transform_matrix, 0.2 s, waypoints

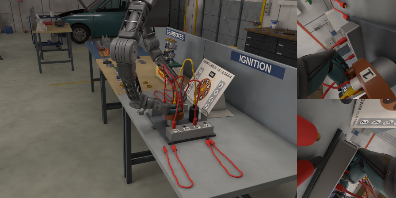R -153 127 878, 69 71 -12, -72 70 1, 12, tips 9 32 124, 16 59 125, 3 60 126, -13 55 123. L -138 322 925, -90 -41 -13, 41 -91 5, 7, tips 12 -32 124, 21 -55 126, 7 -54 126, -13 -47 122. Base. Camera 101 1534 1500, -6 -92 -39, -100 6 2
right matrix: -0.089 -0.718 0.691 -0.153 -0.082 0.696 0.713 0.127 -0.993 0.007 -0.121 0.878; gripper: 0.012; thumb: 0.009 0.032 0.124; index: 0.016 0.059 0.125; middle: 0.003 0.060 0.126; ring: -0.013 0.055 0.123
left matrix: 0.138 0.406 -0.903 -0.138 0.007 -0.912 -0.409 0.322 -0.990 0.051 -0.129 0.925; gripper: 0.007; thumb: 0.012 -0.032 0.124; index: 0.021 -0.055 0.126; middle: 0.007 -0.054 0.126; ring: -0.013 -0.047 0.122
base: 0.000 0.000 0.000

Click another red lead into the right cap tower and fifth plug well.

right matrix: -0.089 -0.717 0.692 -0.150 -0.092 0.697 0.711 0.126 -0.992 0.000 -0.128 0.877; gripper: 0.000; thumb: 0.019 0.070 0.107; index: 0.020 0.038 0.116; middle: 0.005 0.047 0.120; ring: -0.012 0.052 0.121
left matrix: 0.145 0.405 -0.903 -0.136 0.007 -0.913 -0.409 0.323 -0.989 0.053 -0.135 0.923; gripper: 0.000; thumb: 0.019 -0.070 0.106; index: 0.019 -0.033 0.115; middle: 0.005 -0.041 0.119; ring: -0.012 -0.043 0.119
